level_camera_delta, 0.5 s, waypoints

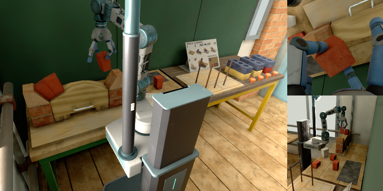R -208 418 1039, 0 100 0, -81 0 59, 51, tips 0 -35 156, 98 0 156, 0 36 157, -98 0 156. Base. Camera 783, 4 55 84, 100 -7 0

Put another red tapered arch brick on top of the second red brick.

R350507407499520500486t500525489i500500500m500463481r500500500
